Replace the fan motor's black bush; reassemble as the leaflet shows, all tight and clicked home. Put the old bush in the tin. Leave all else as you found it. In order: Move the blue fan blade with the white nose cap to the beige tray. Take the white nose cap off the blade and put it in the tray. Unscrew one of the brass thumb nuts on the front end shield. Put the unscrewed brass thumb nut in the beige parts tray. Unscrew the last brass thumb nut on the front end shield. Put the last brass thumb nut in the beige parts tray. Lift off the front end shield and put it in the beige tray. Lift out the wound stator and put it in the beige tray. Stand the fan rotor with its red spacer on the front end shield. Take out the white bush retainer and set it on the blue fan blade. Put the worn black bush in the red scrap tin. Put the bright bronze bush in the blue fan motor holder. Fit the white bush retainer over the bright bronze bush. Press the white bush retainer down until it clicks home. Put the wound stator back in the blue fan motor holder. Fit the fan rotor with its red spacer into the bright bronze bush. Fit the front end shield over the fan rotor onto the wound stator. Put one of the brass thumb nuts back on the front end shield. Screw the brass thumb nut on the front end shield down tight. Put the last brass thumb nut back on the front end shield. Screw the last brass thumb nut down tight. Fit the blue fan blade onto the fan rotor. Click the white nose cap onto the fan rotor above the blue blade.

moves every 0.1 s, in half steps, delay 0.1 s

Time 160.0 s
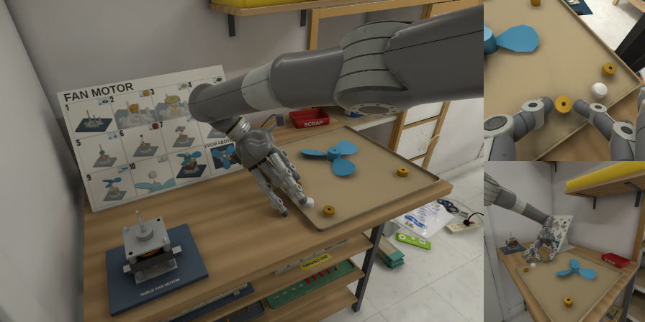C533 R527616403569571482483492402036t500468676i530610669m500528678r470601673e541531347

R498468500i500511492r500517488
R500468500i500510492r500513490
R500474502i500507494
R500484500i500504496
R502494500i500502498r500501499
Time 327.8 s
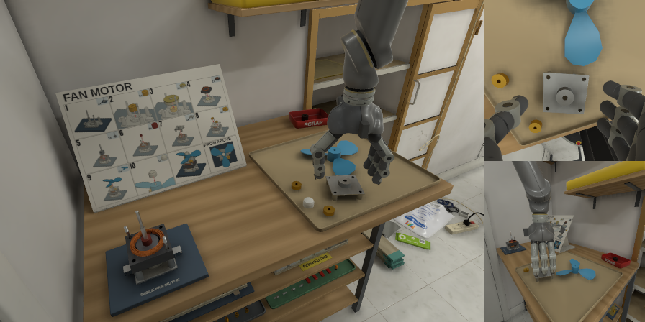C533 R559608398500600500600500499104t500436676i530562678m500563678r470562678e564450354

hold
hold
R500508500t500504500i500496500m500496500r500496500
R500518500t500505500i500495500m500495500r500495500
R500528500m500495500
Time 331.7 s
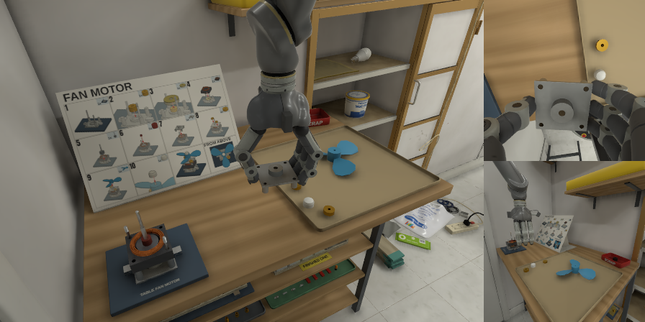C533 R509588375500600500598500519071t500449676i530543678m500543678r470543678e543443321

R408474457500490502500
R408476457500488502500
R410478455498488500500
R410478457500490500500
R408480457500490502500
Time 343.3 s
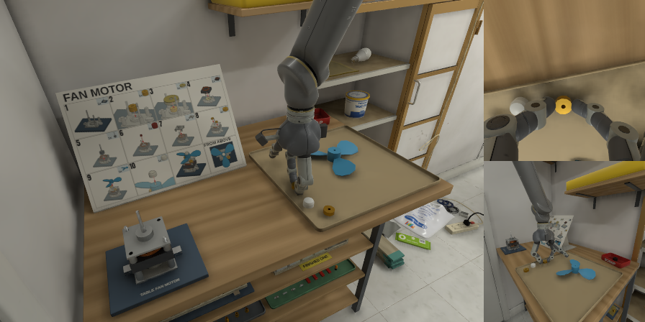C533 R529617402500600499484501599020t500475676i530621660m500519678r470620661e561464361

R502500502t500512496i500492506r500492506
R502494502i500492506r500492506
R498486500i500492505r500492506
R487474492502498500500i500492505r500492505
R474464484502496500500i500492505r500492505
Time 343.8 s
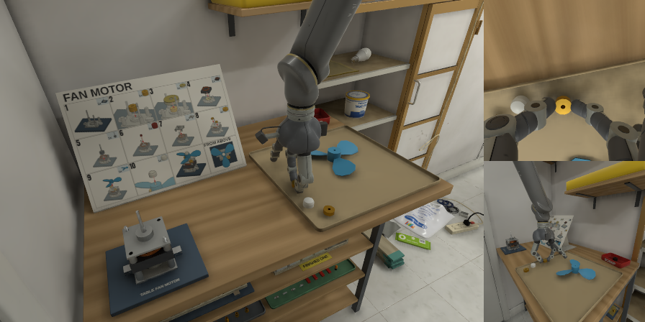C533 R529614402500600500484500599019t500476675i530609669m500519678r470610669e561462359

R457456475500494500500i500492505r500495503
R443452466498494500500i500493504r500494503
R430450458498494500500
R422448453500492500500
R418450453500492498500i500498501r500495502
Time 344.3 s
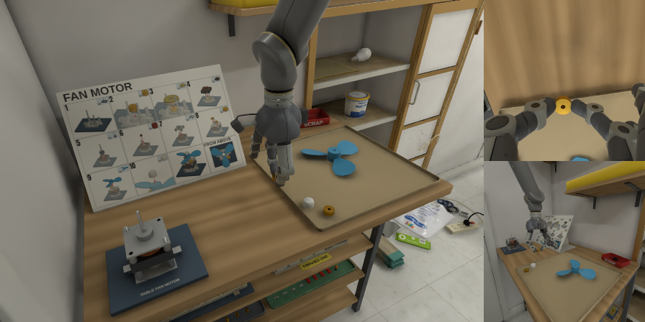C533 R514602394499600500478500598019t500476675i530600674m500519678r470601673e557455352

R418454453500492498500e474486461
R417456452500492500500i500498501r500495502e477488466
R418456453498492500500e473492463
R417458450498492500500
R415462450500492500500
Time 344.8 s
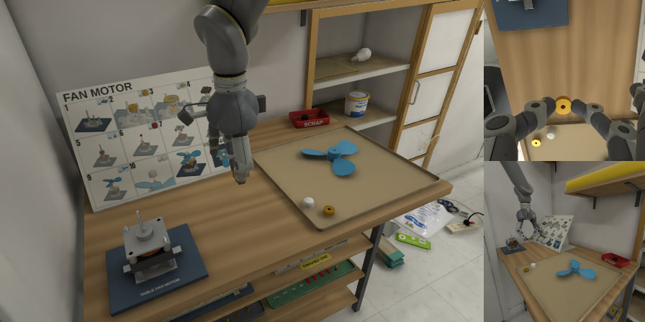C533 R489589379500600500470501595019t500476675i530598675m500519678r470596676e547451338

R415464450500492500500
R415466450500492502500
R413470450500492502500
R411474447500492500500
R409478447500492500500
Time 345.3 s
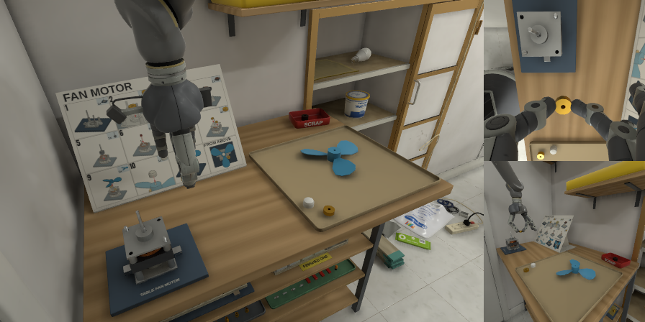C533 R464580365500600500463500593019t500476675i530598675m500519678r470595676e538455329

R411488449500492500500
R417500452500492502500
R426514456500492502500
R443534466500494500500
R463548478500494500500
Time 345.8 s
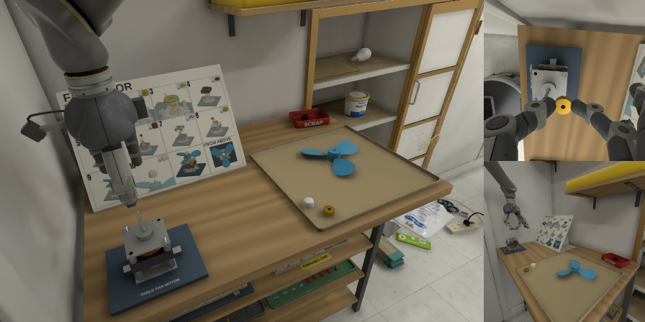C533 R443582353501600499456501590019t500476675i530598675m500519678r470595676e527471322

R482550489500496502500
R494542499
R502530502
R502518500
R500508500
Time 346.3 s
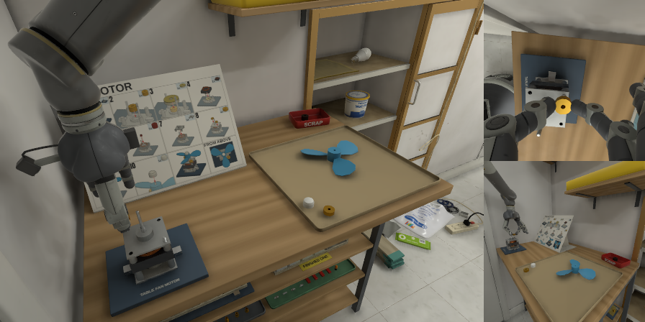C533 R441592351500600499455501589019t500476675i530598675m500519678r470595676e524479322

hold
hold
R500502500
R500504502
R500506502
R500506500
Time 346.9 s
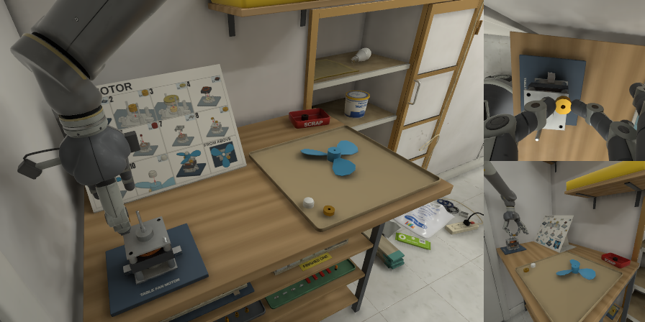C533 R440593351500600499455501589019t500476675i530598675m500519678r470595676e524480322

R500506500
R500504500
R500504500
R500504500
hold
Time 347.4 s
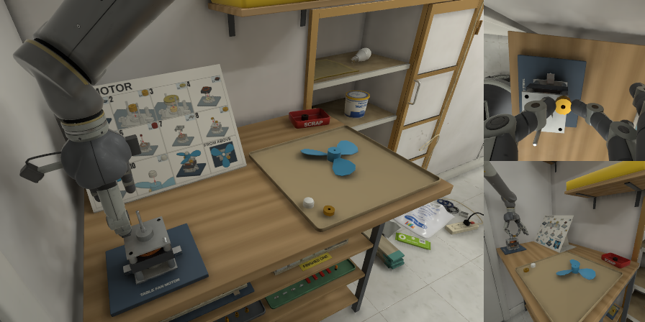C533 R440595351500600499455501589019t500476675i530598675m500519678r470595676e524482322

hold
hold
R502502500t500513496i500499500m500479492
R504504499502502500500t500514495m500479491
R502504498i500499500
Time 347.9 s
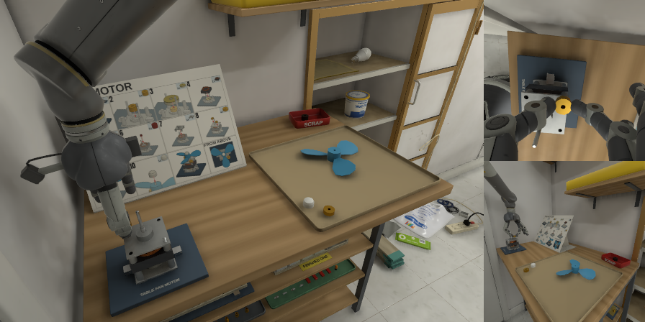C533 R440595351500600499455500589019t500476675i530597675m500519678r470595676e524481322

R500502498500510500500i500498501m500478491
R502502498500548500500
R502502498500586500500i500498501
R500502498500602500500
R500502498500606500500
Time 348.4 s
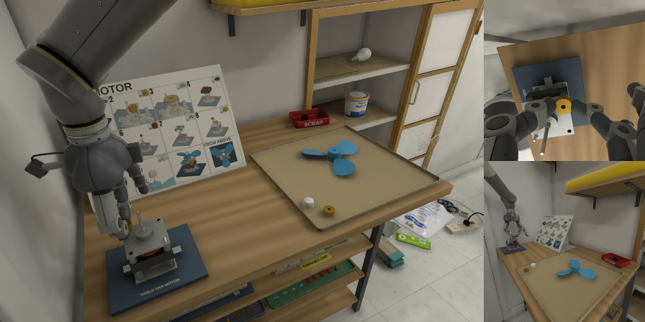C533 R441596351500600500499500600019t500476675i530595676m500519678r470595676e522481319

R500500498500606500500
R500500498500606500500
R500502498500606500500
R498502498500598500500
R498500498500560502500
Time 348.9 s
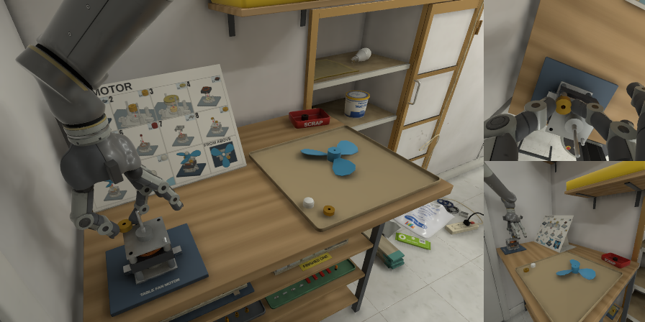C533 R441596351500600500585500553019t500476675i530595676m500519678r470595676e520483313

R498500500500520502500
hold
hold
R498500498500496500500t500510497m500483494
R498500498500488500500t500503499m500494498
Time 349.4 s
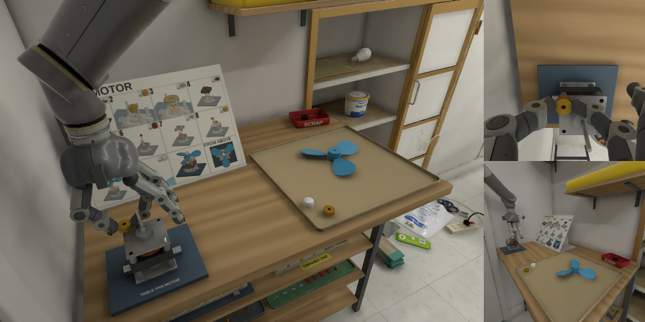C533 R441596351500600500593500537019t500476675i530595676m500519678r470595676e520482312

R498502500500452500500t500499500m500501500
R498502500500412500500t500498500m500502500
R498502500500394500500t500497500m500502500
R500500500500392500500
R500498500498392500500
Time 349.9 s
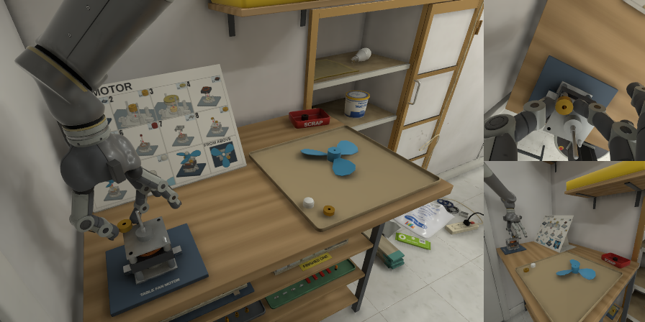C533 R441596351500600500550499587025t500474676i530595676m500523678r470595676e521482316

R500498500498394500500t500501500m500500499
R500500500500396500500t500501500
R502500500500404500500
R502498500500440500500
R500498500500478500500
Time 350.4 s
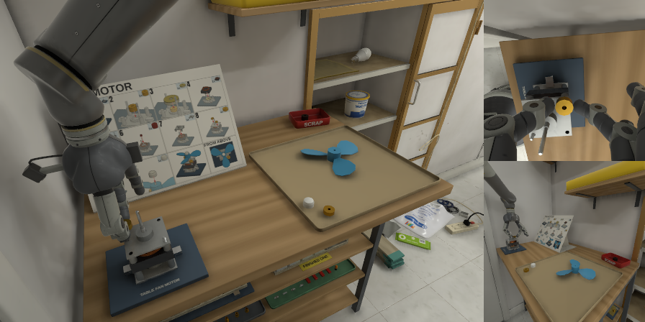C533 R441596351500600500458500591025t500474675i530595676m500523677r470595676e523481321

R500500500
hold
Rt500503501i500528482m500498501r500529481
R502498500500502500500t500504501i500530480m500497501
Rt500504500m500496500r500525483
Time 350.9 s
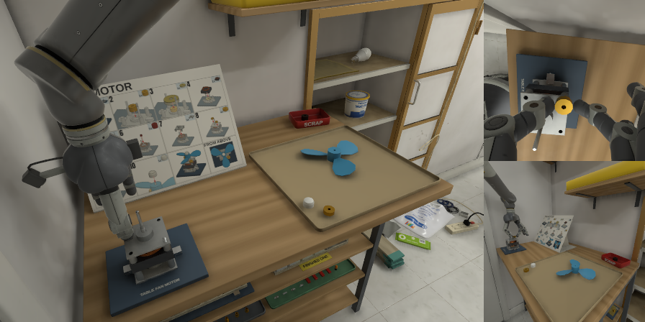C533 R441596351500600500454500589024t500475676i530607670m500522678r470608669e523481321

R500498500500502500500t500502499i500510492m500497499r500509493
R500500500500508500500t500507497i500498502m500488495r500497502
R500500500500542500500t500512495i500493506m500481492r500493506
R500498500500582500500t500514494m500480491r500492506
R500498500500602502500t500515495i500492506m500479492r500492506
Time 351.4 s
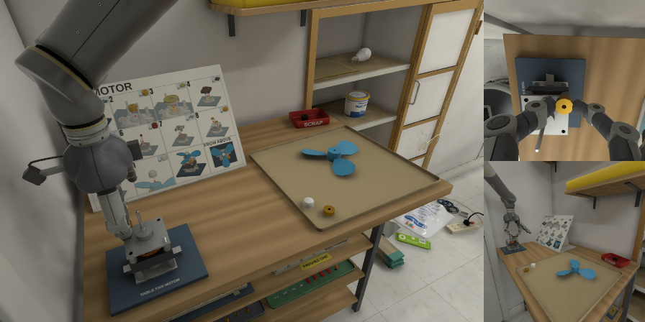C533 R441596351500600500477500597020t500477676i530620661m500520677r470619661e522482319

R500498500500606502500t500514495i500492506r500492506e498496489
R500496500500606500500i500492506r500492505
R500498500500606500500i500492505r500492505
R500498500500606500500i500492505r500492505
R500496500500600500500i500493504r500492505
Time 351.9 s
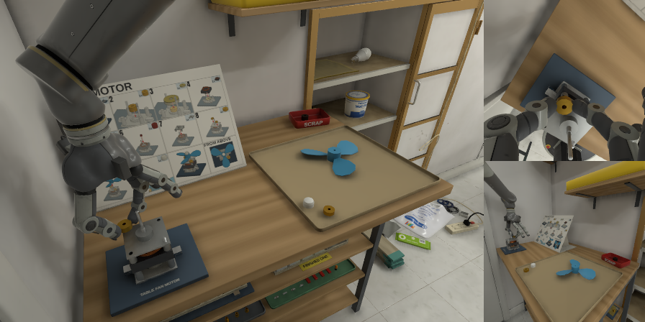C533 R441596351500600500571500571020t500477675i530608670m500520678r470608669e521482315

R500498500500564500500i500492504r500492505
R500498500500524500500r500491504
Ri500494503
Ri500494503r500495502
Rt500511496i500496502m500483493r500499501
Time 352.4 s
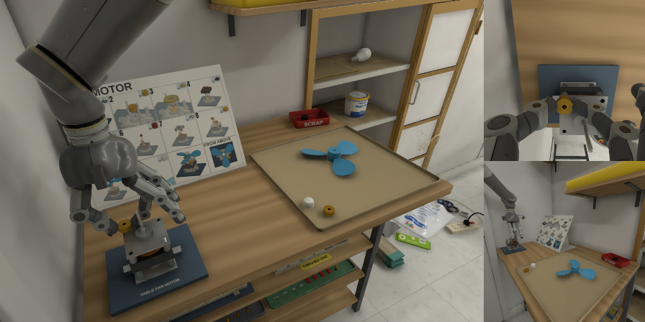C533 R441596351500600500593500537019t500478675i530599675m500520678r470596675e520483313

R500498500500498500500t500504499i500501500m500493498r500501500
R500498500500492500500t500499500i500504498m500501500r500502499
R502498500500456502500t500498500m500502500
R502498500500416502500t500497500m500502500
R502500502500398500500
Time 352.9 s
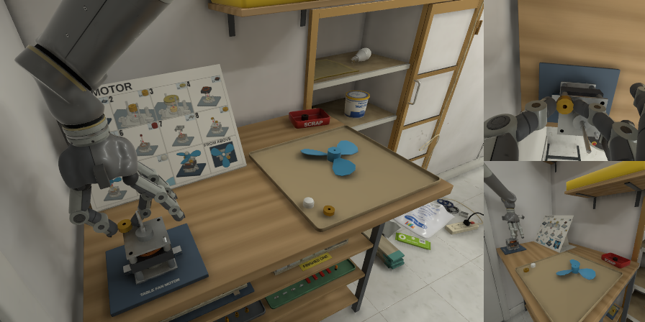C533 R441596351500600500581500559024t500476676i530599674m500523678r470597675e521481315

R500500500500394500500m500501500
R500500500500394500500
R500498500500394500500i500509495m500501500r500510495
R502498500500396500500t500499500i500516490m500501500r500516491
R500500500500400500500i500516490r500516490
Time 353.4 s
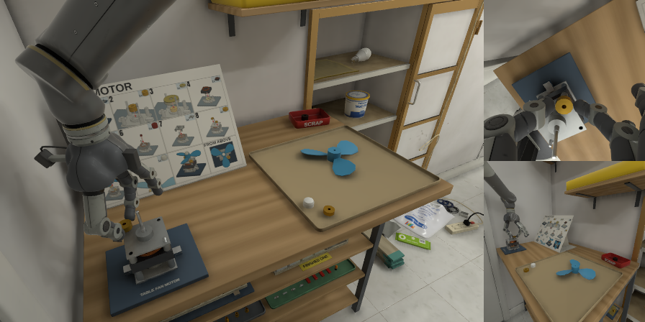C533 R441596351500600500492500600027t500474676i530604672m500524678r470601673e523481320

R500500500500434500500i500515489r500516489
R500500500500476500500i500511492r500512491
R502500500r500509493
Ri500504496r500506495
Rt500502500m500497500
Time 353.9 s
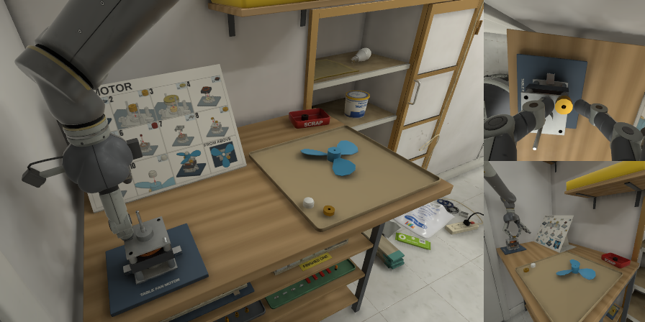C533 R441596351500600500454500589028t500473676i530623659m500524678r470622659e524481322

Rt500505500i500502498m500495500
R502498500500504500500
Rt500505500m500496500
R502500502500506500500t500503498i500503497m500493497r500499501
R500500502500540500500t500508497i500499501m500485494r500494505
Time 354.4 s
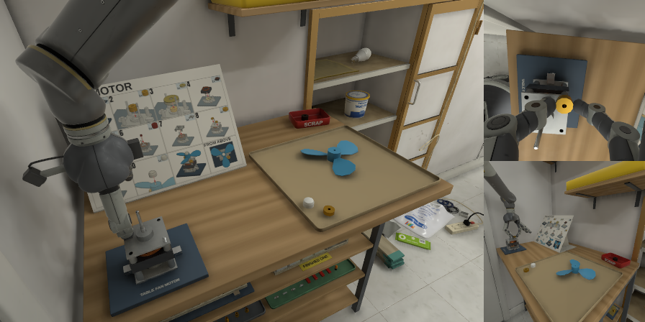C533 R441596351500600500456500590022t500476676i530621660m500522679r470624657e524481322

R500500500500580500500t500513494i500495504m500478490r500493506
R500500500500600500500i500493506m500480492r500492506
R500498500500606500500t500515495i500492506m500480492r500492506
R500498500500606500500t500514495i500493505r500492506
R500498500500606500500i500495504r500492505
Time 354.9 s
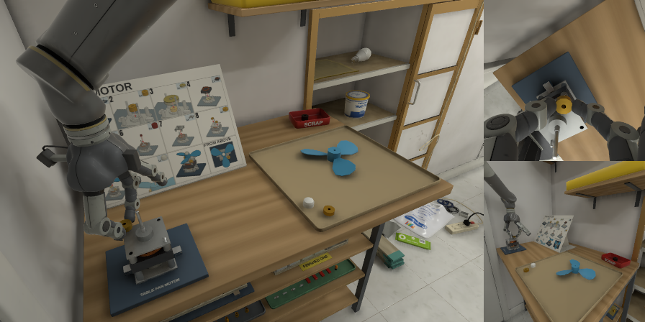C533 R441596351500600500536500593019t500477675i530612668m500519677r470615665e522482317

R500498500500606500500r500492505
R500498500500602500500r500492505
R500498500502568500500i500499500r500492505
R500498502502524500500r500492505
Ri500498501r500492504
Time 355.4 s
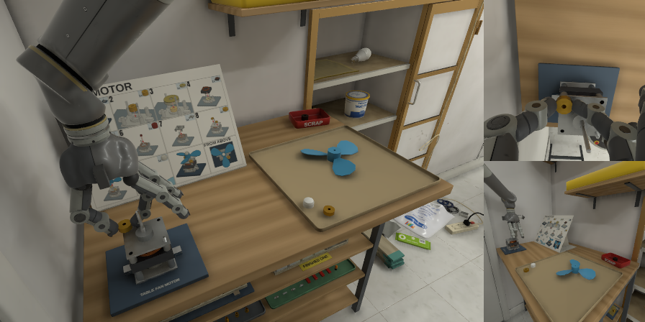C533 R441596351500600500593500537019t500477675i530607670m500520677r470603672e520482312

Ri500495503
Rt500512496i500495503m500482493r500497501
Rt500505499i500499501m500492498r500501499
R500498502500494500500t500499500i500503498m500501500r500503499
R500498502500460500500t500498500m500502500
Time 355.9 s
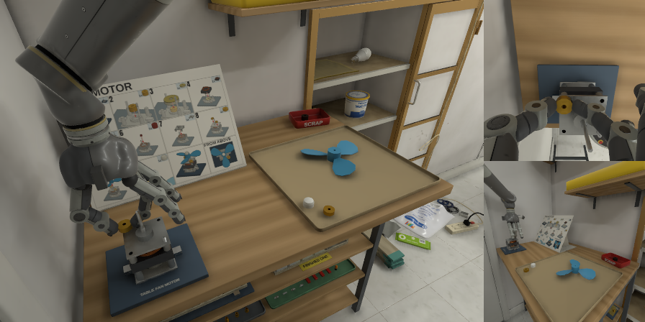C533 R441596351500600500593500538020t500477676i530604673m500520678r470597675e520482312

R502500500500418500500t500497500m500502500
R502500500498398500500
R502500500498394500500
R500500500500394500500
R500500500500394500500
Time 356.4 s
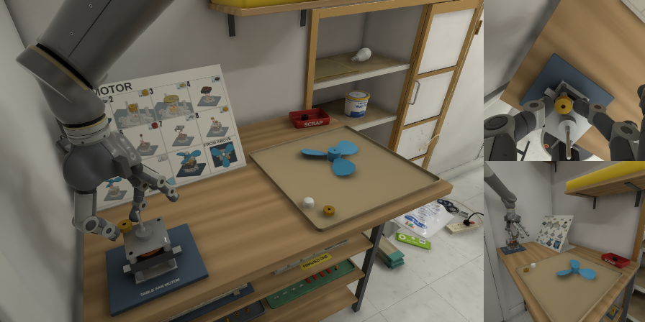C533 R441596351500600500535500594026t500473676i530607671m500522678r470599674e522482318

R502498500500396500500
R502498500500398500500i500508495m500502500r500512493
R500500500498430500500i500510493r500514491
R500500500498474500500i500511492r500515490
R500500500500496500500i500508493m500501500r500513490
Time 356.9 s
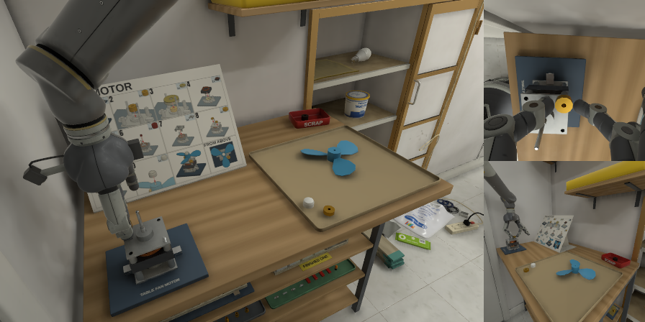C533 R441596351500600500455500589027t500473676i530614666m500524678r470610668e523481322

Ri500508493r500511492
Rt500501500i500507494m500499500r500510492
Rt500505500m500495500
hold
R500500498500502500500t500501500m500495500
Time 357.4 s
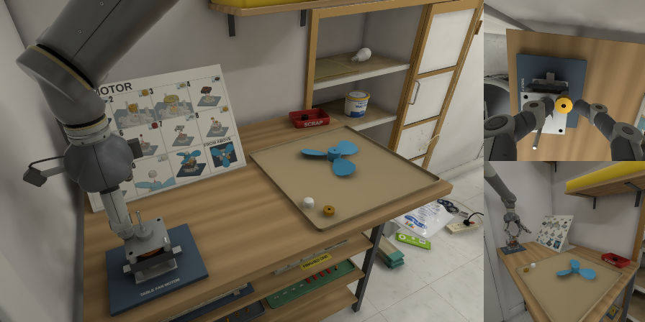C533 R441596351500600500455500589024t500475676i530625657m500522678r470622659e523481321

R500500500500504500500t500502499i500499501m500497499r500502498
R500500500500536500500t500507497i500494505m500489495r500499500
R500500500500578500500t500513495i500493506m500481492r500496503
R500498498500600500500t500514495i500493506m500481492r500493506e498498489
R500498500500604500500t500514495i500492506m500480492r500494505
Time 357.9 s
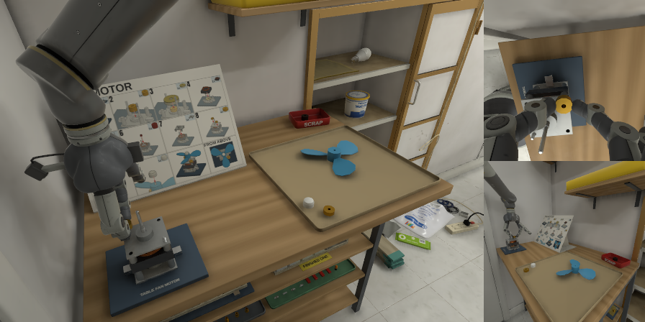C533 R441596351500600500493500600020t500477675i530620661m500520677r470616665e523481320

R500498500500606502500i500492506r500495503
R500498500500606500500i500492506r500496503
R500498500500606500500i500492505r500497502
R498498500502604500500i500492505
R500498500502572500500i500493504
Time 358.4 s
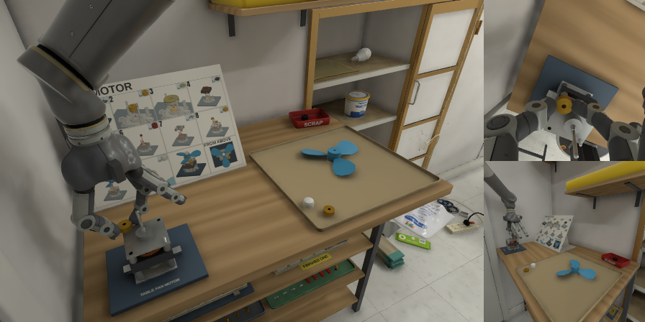C533 R441596351500600500582500558019t500477675i530608670m500520677r470608671e521482314

R500498502500530500500i500493504
R500498502i500494503r500499500
hold
Rt500512496i500497502m500482493r500499501
Rt500505498i500501500m500492497
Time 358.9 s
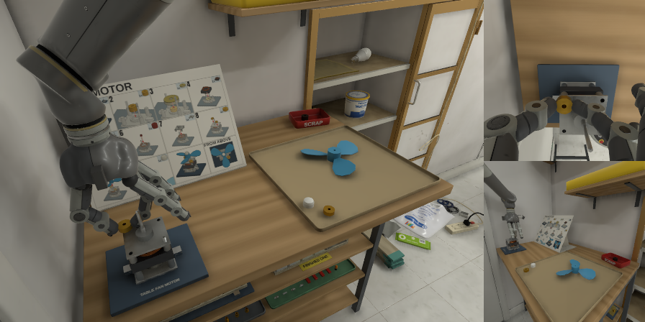C533 R441596351500600500593500537019t500477675i530599674m500520677r470606671e520482313

R500498502500496500500t500499500i500502499m500501500r500501500
R500498502500464500500t500498500m500502500
R500498500500422500500t500497500m500502500
R502500500500398500500
R502500500500392500500
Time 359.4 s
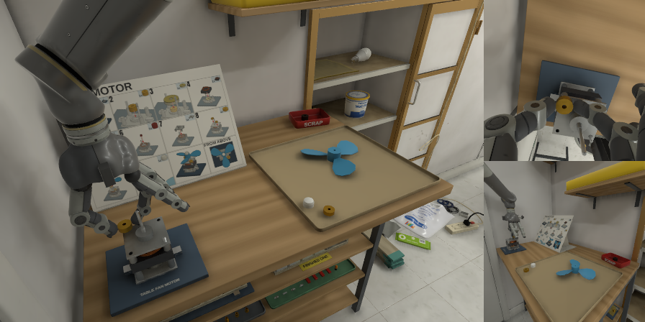C533 R441596351500600500571500570025t500475675i530601674m500523678r470608671e521482316

R500500500500394500500i500503498m500501500r500502498
R500500500500394500500i500509495r500506495
R502500500498396500500i500511493r500508494
R502498500498398500500i500514491m500501500r500511492
R500498500500426500500i500511492r500509493
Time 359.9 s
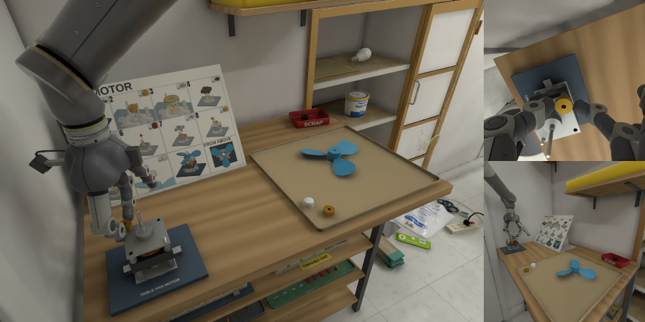C533 R441596351500600500477500597027t500474675i530610668m500524678r470613666e523481322

R500500498500468500500t500499500i500510492r500508494
R500500500i500506495
Ri500505495r500504497
Ri500504496r500503497
R502500500t500504500m500496500
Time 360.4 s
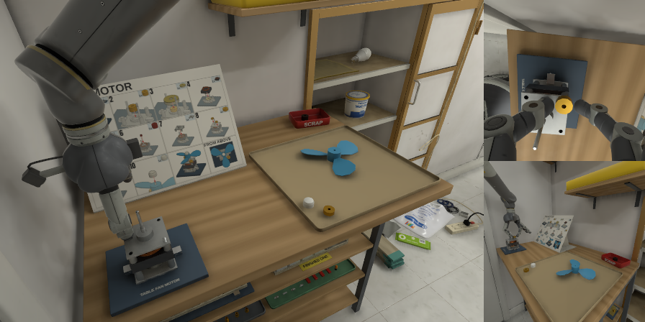C533 R441596351500600500454500589028t500473675i530622659m500524678r470624658e524482322

R502500500500502500500r500501499
Rm500496500
R502500500500504500500t500499500m500499500
R502500500500532500500t500504498i500498502m500492497r500501499
R500500500500572500500t500510497i500495504m500484494r500497502
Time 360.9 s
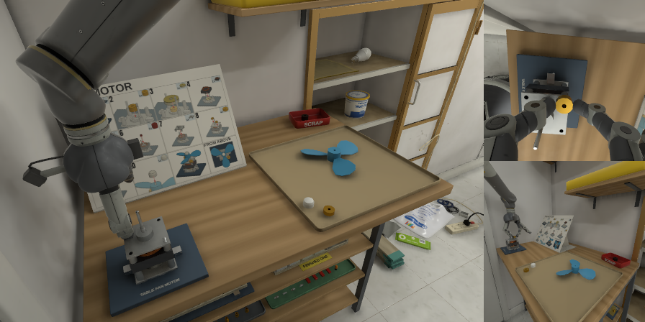C533 R441596351500600500459500591023t500475676i530624657m500522678r470622659e523481322

R500500500500598500500t500514495i500493506m500479491r500493506
R500498498500606500500i500492506m500481492r500492506
R500498500500606500500i500492506m500480492r500494505
R498498500500606500500i500492506r500495504
R500498500502606500500i500492505r500494504
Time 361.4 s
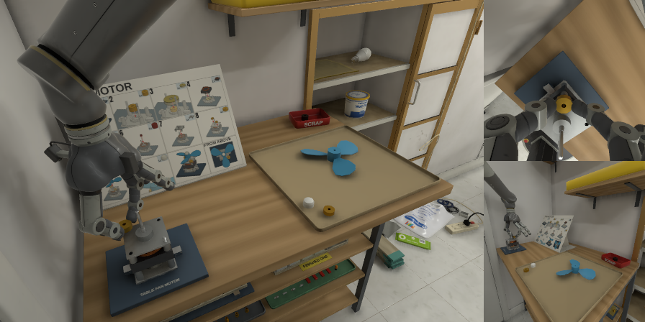C533 R441596351500600499550500586019t500477675i530615664m500519677r470612667e521482316

R500498500502604500500i500492505r500496503
R500498502500576500500i500492505r500498501
R500498502500532500500i500492504
Ri500493504
R500498502502500500500i500493504
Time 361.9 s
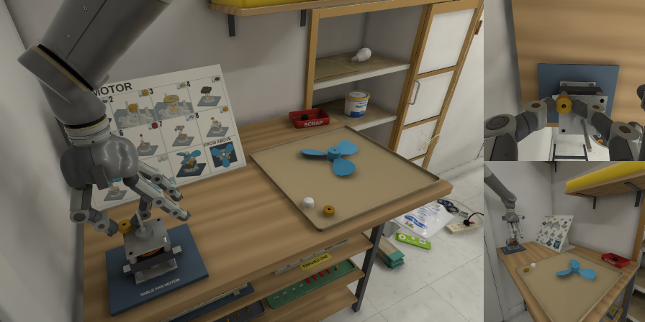C533 R441596351500600499593500537019t500477675i530603672m500519677r470604673e520482313

hold
R500498502500498500500i500495503m500482493r500506496
Rt500506498i500499500m500491497r500502499
R500498502500496500500t500499500i500503498m500500501r500501500
R500498502500468500500t500498500m500501500
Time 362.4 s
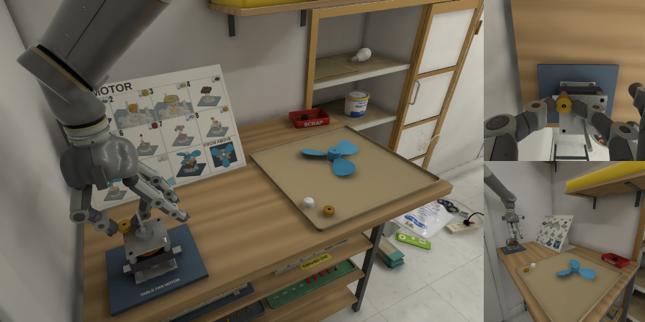C533 R441596351500600500593500537020t500477675i530597675m500520677r470604673e520482313

R500500502500424500500t500498500m500501500
R500500500500400500500r500499501
R502500500500394500500t500499500i500504498m500501499r500501499
R502500498500392500500r500501499
R500498500500392500500t500501500i500503499r500502499
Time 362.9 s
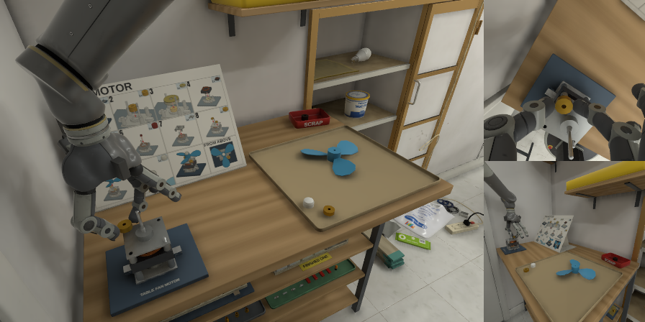C533 R441596351500600500548500588024t500474675i530601673m500522678r470603673e521481316

R500498500498396500500t500501500r500499501
R500500500498398500500i500504498r500503498
R502500500500422500500i500505497r500506496
R502500500500464500500i500505497
R500498500500492500500
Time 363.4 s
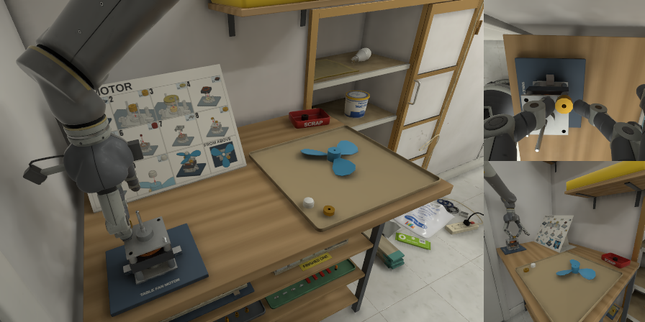C533 R441596351500600500455500589025t500475675i530607670m500523677r470606672e524481322

Rt500499500i500505497m500501500r500507495
R500500500i500506496r500506495
Rt500503501i500515489m500497501r500513489
R500500500500502500500i500513490m500497501
hold
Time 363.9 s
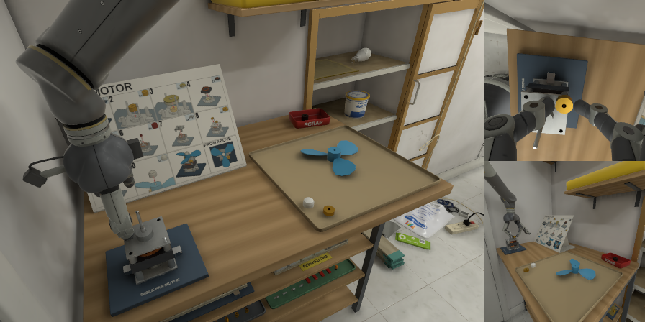C533 R441596351500600500454500589024t500475676i530619662m500523678r470615665e523481322

R500498500500502500500t500501500m500499500
R500500500500528500500t500506498i500499500m500492497r500503497
R500500500500570500500t500511496i500496503m500484494r500499501
R500500500500596500500t500514494i500493506m500479491r500495504
R500500500500604500500i500493506m500480492r500493505
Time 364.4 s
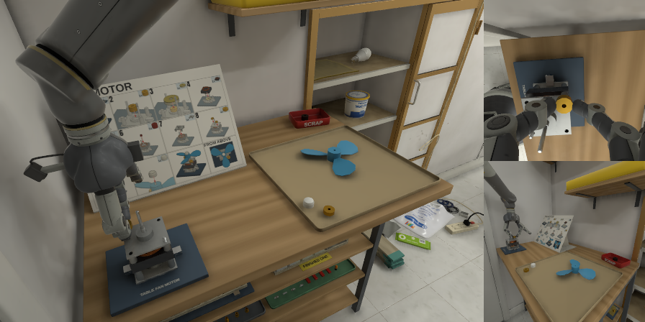C533 R441596351500600500489500599020t500477676i530617663m500520677r470618663e522482319

R500498500500606500500t500514495i500494504m500479492r500493505e498498488
R500498500500606500500i500495504r500493505
R500498500500606500500i500496503r500492505
R500498500502606500500i500494504r500493505
R500498500502580500500i500496502
